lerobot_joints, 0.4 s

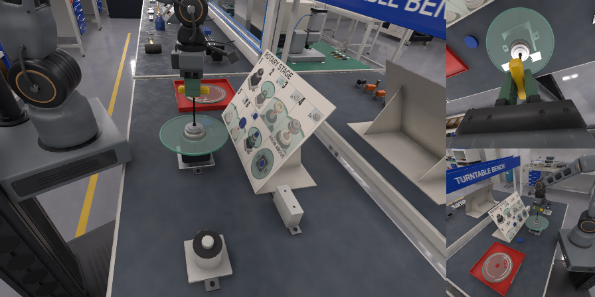R joints 31 0 123 0 57 3, 350 -175 236, 0 -1 -100, -56 -83 1, 17. Torso joints 557. Base. Camera 51 -678 511, 50 60 -63, 80 -60 6
{"j1.pos": 31.0, "j2.pos": -0.2, "j3.pos": 122.8, "j4.pos": -0.5, "j5.pos": 57.3, "j6.pos": 3.1, "grip.pos": 18, "t1.pos": 557.1, "forward.pos": 0.0, "left.pos": 0.0, "turn_left.pos": 0.0}

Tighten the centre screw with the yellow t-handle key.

{"j1.pos": 30.9, "j2.pos": -0.1, "j3.pos": 122.8, "j4.pos": -0.4, "j5.pos": 57.1, "j6.pos": 51.4, "grip.pos": 0, "t1.pos": 557.0, "forward.pos": 0.0, "left.pos": 0.0, "turn_left.pos": 0.0}
